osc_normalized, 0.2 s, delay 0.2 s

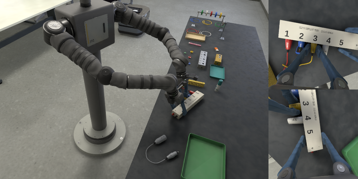R 712 88 29, 31 29 -91, 95 -10 29, 59. L 677 214 24, 36 -5 -93, -12 -99 0, 20. Camera 954 -698 872, -45 59 -67, 77 64 5

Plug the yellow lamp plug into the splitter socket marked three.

[0.000, 0.001, 0.000, 0.000, 0.000, 0.000, -0.13, 0.000, 0.001, 0.000, 0.000, 0.000, 0.000, 0.43]
